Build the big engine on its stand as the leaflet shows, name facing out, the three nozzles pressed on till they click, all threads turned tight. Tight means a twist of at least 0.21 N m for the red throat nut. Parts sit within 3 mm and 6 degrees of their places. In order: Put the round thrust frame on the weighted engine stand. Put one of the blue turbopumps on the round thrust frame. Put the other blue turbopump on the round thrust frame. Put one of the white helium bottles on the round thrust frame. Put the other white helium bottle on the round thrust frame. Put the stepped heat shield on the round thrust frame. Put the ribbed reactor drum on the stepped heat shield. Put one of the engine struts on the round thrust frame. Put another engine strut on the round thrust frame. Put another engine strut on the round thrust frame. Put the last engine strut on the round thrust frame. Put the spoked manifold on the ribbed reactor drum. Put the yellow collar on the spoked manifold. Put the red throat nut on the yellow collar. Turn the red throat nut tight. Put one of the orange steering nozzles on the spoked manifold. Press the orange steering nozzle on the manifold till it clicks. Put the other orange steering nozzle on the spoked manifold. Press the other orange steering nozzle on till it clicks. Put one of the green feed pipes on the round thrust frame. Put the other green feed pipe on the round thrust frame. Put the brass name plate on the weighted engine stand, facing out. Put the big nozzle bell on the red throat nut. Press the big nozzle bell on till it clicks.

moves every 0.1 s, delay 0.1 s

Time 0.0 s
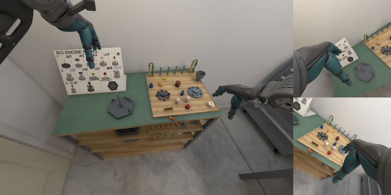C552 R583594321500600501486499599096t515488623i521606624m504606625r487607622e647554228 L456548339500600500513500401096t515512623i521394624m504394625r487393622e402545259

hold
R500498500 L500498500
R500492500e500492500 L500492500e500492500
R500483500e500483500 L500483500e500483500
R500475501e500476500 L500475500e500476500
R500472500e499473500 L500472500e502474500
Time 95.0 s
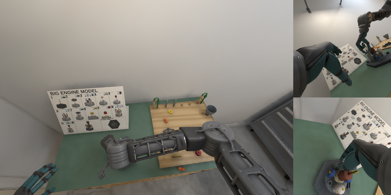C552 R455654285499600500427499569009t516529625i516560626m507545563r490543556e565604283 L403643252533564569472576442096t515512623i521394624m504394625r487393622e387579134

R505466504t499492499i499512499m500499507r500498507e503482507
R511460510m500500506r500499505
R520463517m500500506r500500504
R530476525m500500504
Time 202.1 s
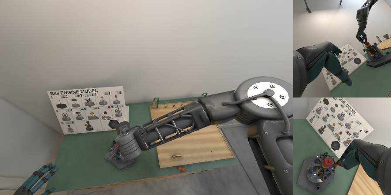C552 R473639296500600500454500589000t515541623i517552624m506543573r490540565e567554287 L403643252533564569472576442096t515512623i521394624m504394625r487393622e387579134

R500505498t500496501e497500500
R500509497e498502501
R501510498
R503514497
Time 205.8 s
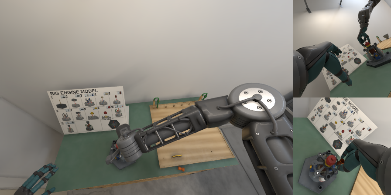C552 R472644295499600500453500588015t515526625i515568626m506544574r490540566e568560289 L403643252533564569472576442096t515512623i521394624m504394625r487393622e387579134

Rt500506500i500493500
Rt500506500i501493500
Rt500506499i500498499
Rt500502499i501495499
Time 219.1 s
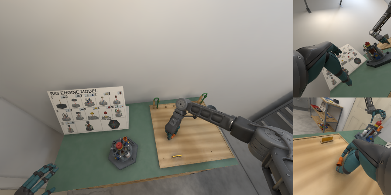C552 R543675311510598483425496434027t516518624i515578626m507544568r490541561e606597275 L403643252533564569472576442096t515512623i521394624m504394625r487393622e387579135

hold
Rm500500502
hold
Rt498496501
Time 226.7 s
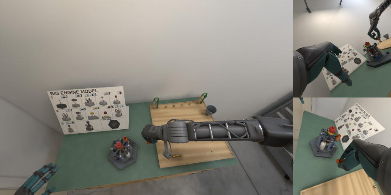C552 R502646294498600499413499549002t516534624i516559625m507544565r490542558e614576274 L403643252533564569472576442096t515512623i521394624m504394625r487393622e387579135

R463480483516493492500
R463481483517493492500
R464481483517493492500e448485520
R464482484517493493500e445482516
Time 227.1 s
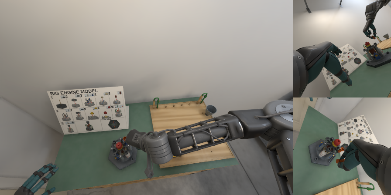C552 R490639289508598519409499541002t516534624i516559625m507544567r490542559e597572284 L403643252533564569472576442096t515512623i521394624m504394625r487393622e387579135

R464483484517493493500
R465487483517494493500
R465492483517494494500
R466500485517493495500
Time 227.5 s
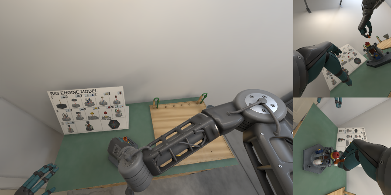C552 R474631282515588545405500531002t516534624i516559625m507544567r490542559e574566289 L403643252533564569472576442096t515512623i521394624m504394625r487393622e387579135

R470512486516494496500
R475525488513495497500e454508495
R483530491509496497500
R490525496505498498500e481516497
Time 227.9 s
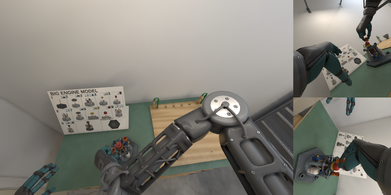C552 R462637277515576563403499524002t516534624i516559625m507544567r490542559e553567288 L403643252533565569472576442096t515512623i521394624m504394625r487393622e387579135

R496515499503499499500e495518499
R499508500e500512500
Re500503500
hold
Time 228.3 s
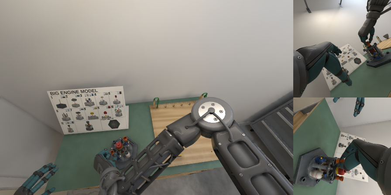C552 R461642277515573566403500522002t516534624i516559625m507544567r490542559e548573287 L403643252533565569472576442096t515512623i521394624m504394625r487393622e387579134

hold
R500501500499500502500
R499504501498500503500
R500507501498500503500
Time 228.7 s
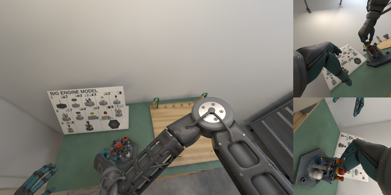C552 R460643277514574566403499523002t516534624i516559625m507544567r490542559e548573287 L403643252533564569472576442096t515512623i521394624m504394625r487393622e387579135

R500508501
R500508500
R499506500
R500504500
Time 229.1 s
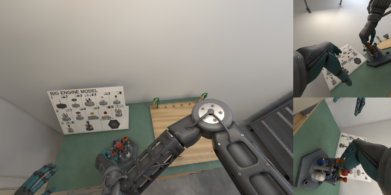C552 R460646277513575565403497522002t516534624i516559625m507544567r490542559e549575287 L403643252533564569472576442096t515512623i521394624m504394625r487393622e387579134

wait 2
R500500500
hold
R500499500t500502500i500498500
Rt499500500i500499500
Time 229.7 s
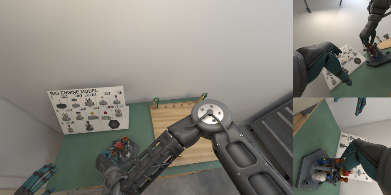C552 R460646277513575565403497522002t516534624i516559625m507544567r490542559e549576287 L403643252533564569472576442096t515512623i521394624m504394625r487393622e387579134

R500498500t500498500i500502500
Rt500496500i499504500
Rt500493500i499507500m500500502r500500502
Rr500499504
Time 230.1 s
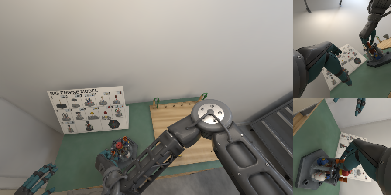C552 R460646277513575565403497522007t516531624i515562625m507545567r490542559e549575287 L403643252533564569472576442096t515512623i521394624m504394625r487393622e387579134

R500498500t499496500i500504500m500500502r500499505
R500493500m500500502r500499504
R500486500498500501500m500500502
R501479501495499501500m500500502e511487503
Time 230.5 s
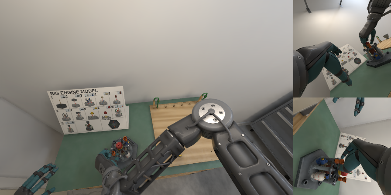C552 R460644277513575565403497522014t515526624i515567625m507544570r490540565e549575287 L403643252533564569472576442096t515512623i521394624m504394625r487393622e387579135

R501480501491498502500m500500502r500500501e518488504
R501486503487496502500m500500502e524492504
R501493503483495503500e529498504
R501496503481495503500m499500502
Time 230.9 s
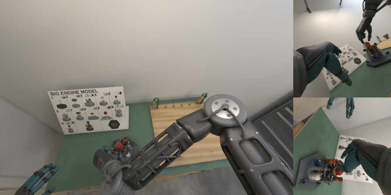C552 R460638277508584554402498519014t515526624i515567625m507544572r490540566e556571289 L403644252533565569472576442096t515512623i521394624m504394625r487393622e387579135

R501498503480495503500
R500499503480495502500m500499501
R500499504481495502500
R500499504481495502500
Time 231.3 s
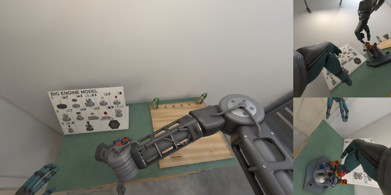C552 R460638278503595530401499513014t515526624i515567625m506544574r490540566e567572289 L403644252533564569472576442096t515512623i521394624m504394625r487393622e387580135

R501501504481495501500
R500502504482496501500
R500504503486497501500
R500505502491498501500
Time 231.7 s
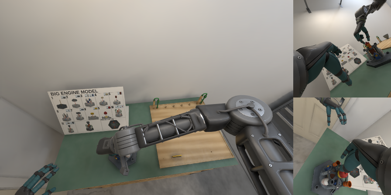C552 R460638278500600508400499507014t515526624i515567625m506543574r490540566e572573289 L403644252533564569472576442096t515512623i521394624m504394625r487393622e387580135

R500505501495499500500
hold
hold
hold
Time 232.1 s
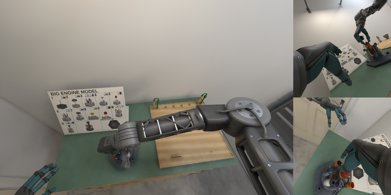C552 R460640279499600499400499506014t515526624i515567625m506543574r490540566e573575289 L403644252533564569472576442096t515512623i521394624m504394625r487393622e387580135

Rt500505500i500494500
Rt500506500i500493499
Rt502524492i504475491m500500498r500500498
Rt500503500i501495500m500500501r500500501
Rt499498502m500500501r500500501
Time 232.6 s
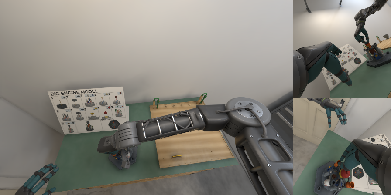C552 R460640279499600499400499506000t516540621i517551622m507543573r490540565e573575289 L403644252533564569472576442096t515512623i521394624m504394625r487393622e387580135

Rt499495503i498505503r500500501
Rt500501501i499501501
Rt502519493i503481492m500500499r500500498
Rt500502500i500498500m499500500r500500499
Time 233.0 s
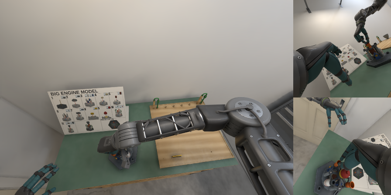C552 R460640279499600499400499506000t515536624i516556625m507543574r490540566e573575289 L403644252533564569472576442096t515512623i521394624m504394625r487393622e387580135

R501503499501500500500i499505501r500500501e499498500
R502506499i499505502m500500501r500500501e499500500
R502509498e500502500
R502510498
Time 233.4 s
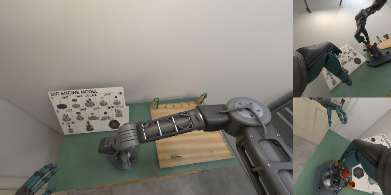C552 R461641278500600500400500506000t515537624i516556625m506543574r490540566e573575289 L403644252533564569472576442096t515512623i521394624m504394625r487393622e387580135

R504514497
R505518497500500499500i500502500
R506521496i500503500
R506524497t501498501
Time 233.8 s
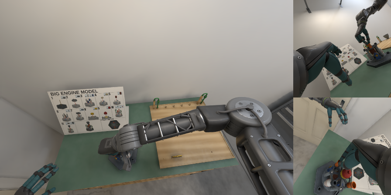C552 R461641278498600501400498505000t514538624i516555625m506543575r490540566e574575289 L403644252533564569472576442096t515512623i521394624m504394625r487393622e387579134

Ri499503501
Rt501505499i500496499m500500499r500500499
Rt502515495i502486495m500500497r500500497
Rt504525489i505476489
R506523496t504526488i505475488m500500497r500500497
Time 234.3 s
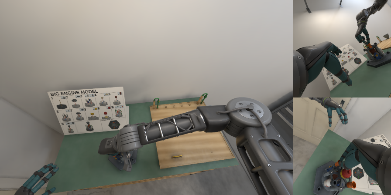C552 R461642278497600501400497505000t514539623i516556624m506543574r490540565e574576289 L403644253533564569472577442096t515512623i521394624m504394625r487393622e387580134

R505516497t503522490i504479490
R502503499t502509496i502492496m500500501r500500501
R501496500t501492500i499507500m500500502r500500503
R500495499t501486501i499512501m500500502r500500504
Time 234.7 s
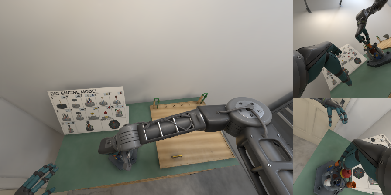C552 R461641278499600501400499506000t514540623i517556624m506544572r490540563e574575289 L403643252533564569472576442096t515512623i521394624m504394625r487393622e387579134

Rt500484502i498513501m500500502
Rt500491501i499507501r500500501
Rt500497500
R500502501
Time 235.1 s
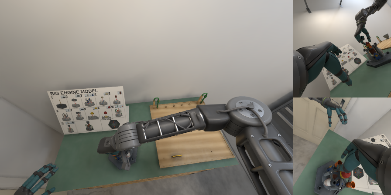C552 R461640278499600501400499506015t515525624i515568625m506544574r490540566e573575289 L403643252533565569472576442096t515512623i521394624m504394625r487393622e387579134

R500505501
R500509500
R500510499
R500508499
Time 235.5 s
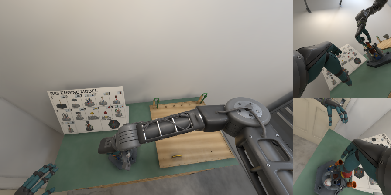C552 R461642278500600500400500506015t515525624i515568626m506544574r490540566e573575289 L403643252533564569472576442096t515512623i521394624m504394625r487393622e387579135

R500504500e498500500
Re499498500
hold
R500501500
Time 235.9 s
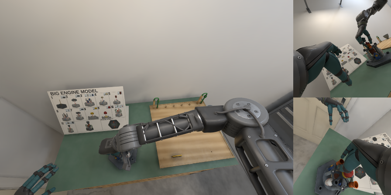C552 R461644278499600501400499506015t515525624i515568626m506544574r490540566e573576289 L403643252533564569472576442096t515512623i521394624m504394625r487393622e387579135

hold
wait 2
Rt500504501i500495500
hold
Rt500505500i500494500
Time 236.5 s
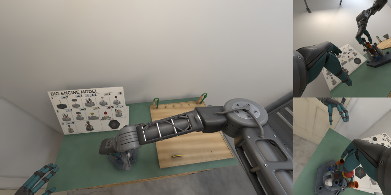C552 R461644278499600501400499506014t515526624i515567626m506544574r490540566e573577289 L403644252533564569472576442096t515512623i521394624m504394625r487393622e387580135

Rt500506500i501494500
Rt500505500i501494500
Rt500501500i500497500
Rt500504498i500495498m500500499r500500499
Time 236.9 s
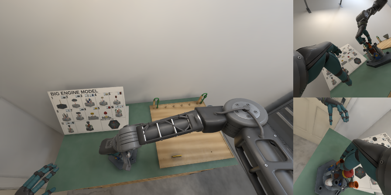C552 R461644278499600501400499506006t515531625i516561626m506544574r490540566e573577289 L403644252533564569472576442096t515512623i521394624m504394625r487393622e387580135

Rt500509497i501491497m500500497r500500497
Rt501512496i502488496
Rm500500497r500500497
Rt501512497i502488496m500500497r500500497
R500498501t501511497m500500497r500500497
